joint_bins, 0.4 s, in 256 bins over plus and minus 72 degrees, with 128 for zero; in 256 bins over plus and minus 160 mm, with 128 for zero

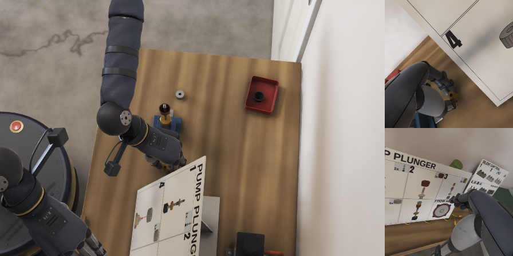R joints 97 14 -74 81 -120 93 -118, 622 -8 312, 0 0 -100, 100 0 0, 96, tips 15 -12 123, 21 106 124, 4 106 125, -13 107 122, -28 104 102. L joints 78 49 -99 102 40 -74 95, 577 263 23, -1 0 -100, -88 -47 0, 10, tips 15 -34 125, 24 -58 126, 6 -59 125, -10 -40 66, -22 -39 60. Torso joints 718. Base. Camera 927 -73 1360, -25 31 -92, 77 64 1

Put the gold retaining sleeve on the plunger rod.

128 128 128 128 128 128 128 255 128 128 128 128 128 128 128 128 128 128 128 128 128 128 128 132 132 131 133 133 123 124 0 128 125 127 128 130 127 128 130 128 128 128 125 129 128 124 128 128 128 128
